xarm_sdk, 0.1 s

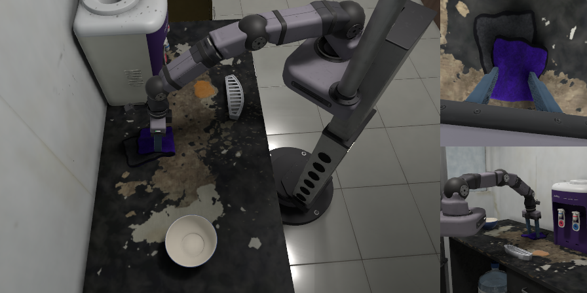R 380 533 19, 11 12 -99, 74 -68 0, 64. Camera -180 844 989, 33 -39 -86, -76 -65 0
arm.set_servo_cartesian([380.0, 533.3, 19.3, -179.8, -9.4, 47.5])
arm.set_gripper_position(426)

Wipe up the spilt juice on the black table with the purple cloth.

arm.set_servo_cartesian([379.8, 532.7, 16.2, -179.7, -9.2, 47.4])
arm.set_gripper_position(424)
